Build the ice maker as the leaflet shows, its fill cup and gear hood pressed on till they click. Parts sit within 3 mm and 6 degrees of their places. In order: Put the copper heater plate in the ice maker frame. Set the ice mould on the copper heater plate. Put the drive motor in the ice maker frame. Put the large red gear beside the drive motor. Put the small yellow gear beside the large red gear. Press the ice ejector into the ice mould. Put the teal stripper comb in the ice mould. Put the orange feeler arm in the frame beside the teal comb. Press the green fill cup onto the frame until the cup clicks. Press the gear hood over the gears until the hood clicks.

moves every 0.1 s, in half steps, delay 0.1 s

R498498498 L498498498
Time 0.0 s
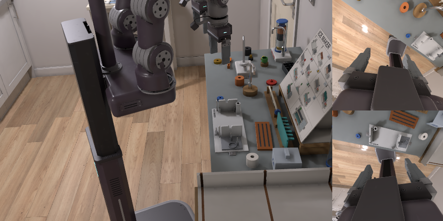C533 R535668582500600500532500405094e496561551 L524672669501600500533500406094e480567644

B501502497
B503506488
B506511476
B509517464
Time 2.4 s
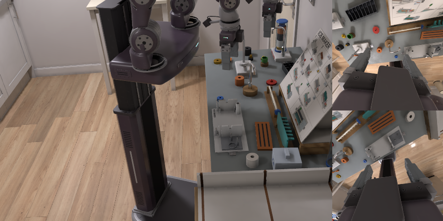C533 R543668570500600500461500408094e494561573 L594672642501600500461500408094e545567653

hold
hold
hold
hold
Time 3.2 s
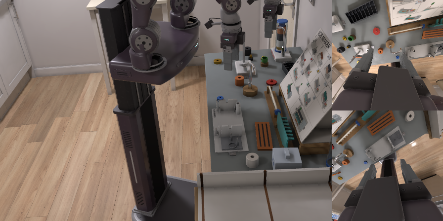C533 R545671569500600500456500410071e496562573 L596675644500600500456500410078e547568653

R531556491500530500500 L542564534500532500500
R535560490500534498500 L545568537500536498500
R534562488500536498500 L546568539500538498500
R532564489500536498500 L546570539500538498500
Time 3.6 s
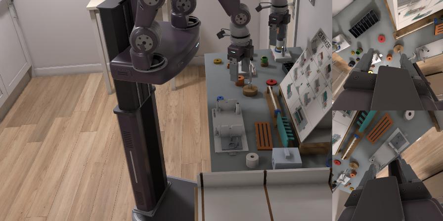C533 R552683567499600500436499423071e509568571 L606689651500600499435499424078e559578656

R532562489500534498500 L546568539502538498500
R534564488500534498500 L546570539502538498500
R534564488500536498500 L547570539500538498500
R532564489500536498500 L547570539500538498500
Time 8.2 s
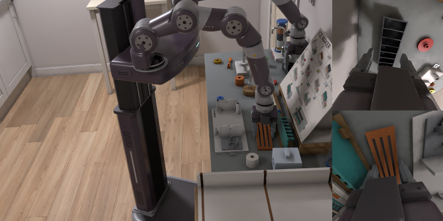C533 R573749561500600500401500513057e545626565 L634735673500600500400500493078e585628669

hold
hold
R498486500
R496470501
R491444504
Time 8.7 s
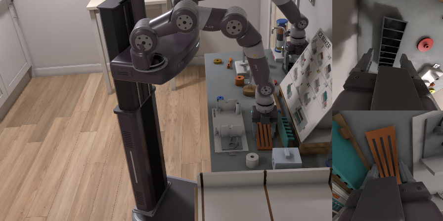C533 R573748561500600500401500513057e545625565 L634735673500600500400500493078e585628669

R482424510500498500500
R463420527500496500500 L496496499
R444430543500494502500
R431448556500494502500
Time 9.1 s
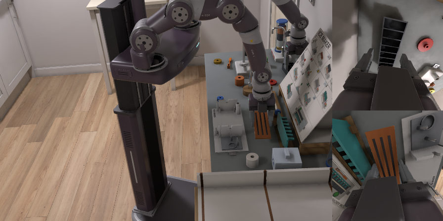C533 R569734564501600500401501512057e541611567 L634735673500600500400500493078e585628669

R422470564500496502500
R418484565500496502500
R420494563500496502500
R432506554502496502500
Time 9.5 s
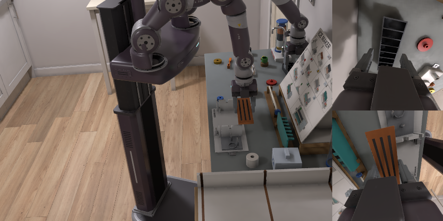C533 R554726577501600499400501508057e536600577 L634735673500600500400500493078e585628669

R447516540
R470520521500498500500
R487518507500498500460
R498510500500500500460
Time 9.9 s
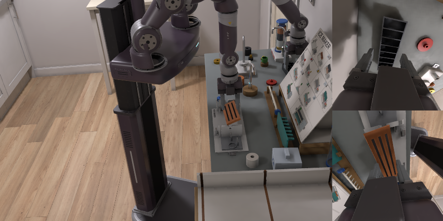C533 R543729586501600500400501506047e534601585 L634735673500600500400500493078e585628669

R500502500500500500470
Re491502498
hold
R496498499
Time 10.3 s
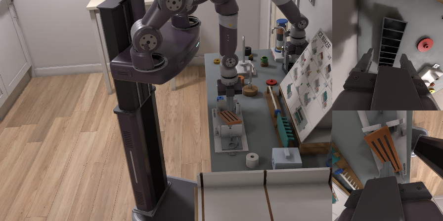C533 R543730586500600500400500506000e535603585 L634735673500600500400500493078e585628669

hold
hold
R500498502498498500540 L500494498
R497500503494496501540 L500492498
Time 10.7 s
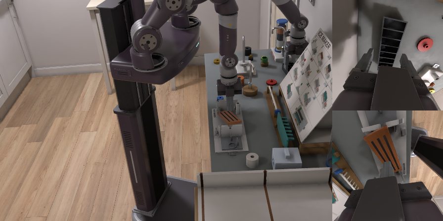C533 R543730586500600500400500506000e534603585 L634735673500600500400500493078e585628669

R492502502490492500540 L500498500
R492504502486488501540 L498504500
R493504506484486502535 L498504500
R493504506480484500500
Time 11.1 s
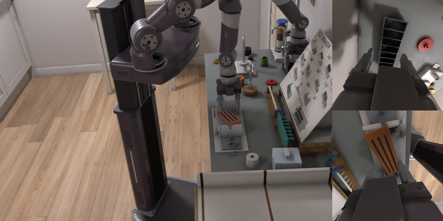C533 R543731587499600493400499500072e540603590 L634735673500600500400500493078e585628669

R493504504473484500500
R492502502471486498500
R494500499475488497500
R496500499483492498500
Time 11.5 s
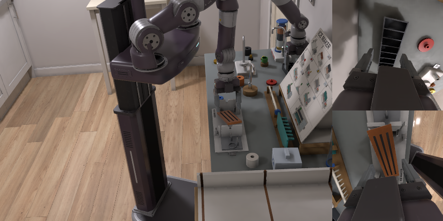C533 R541732588501597474401497488078e539606602 L634735673500600500400500493078e585629669

R496506499491496498500
R498510498
R498506498
R496502499500500500500
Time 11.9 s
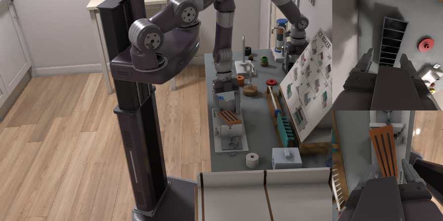C533 R541733588503594467401497485078e538608607 L634735673500600500400500493078e585629669

hold
hold
R498498498
hold
hold
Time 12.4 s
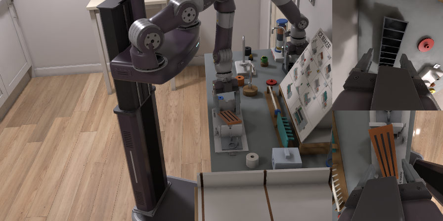C533 R541733588503594467401497485078e538609607 L634735673500600500400500493078e585629669

hold
R498506492
R499516486
R498520484502498498500
R499520486
